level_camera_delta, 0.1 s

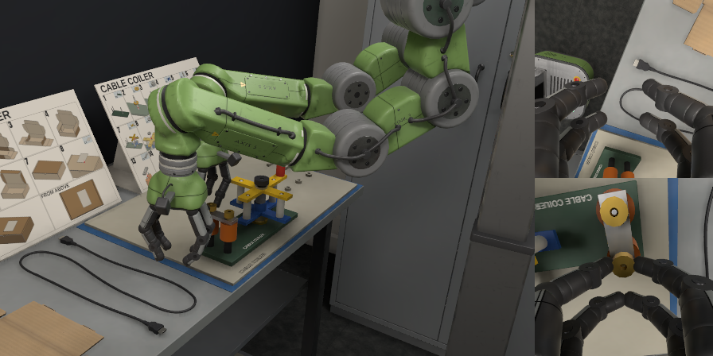R -93 613 1226, 0 100 0, -63 0 -78, 15, tips 19 -15 146, 18 15 147, -18 6 143, -18 -6 143. L -116 560 930, 0 100 1, -98 0 19, 32, tips 19 24 147, 18 -23 146, -18 -24 147, -18 24 146. Base. Camera 737, 3 41 91, 100 -7 0

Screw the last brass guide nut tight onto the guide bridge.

R507500506500557500486t500512495i500482492m500491496r500508496 L500500500500500500501t500500500i500500500m500500500r500500500 B500500500
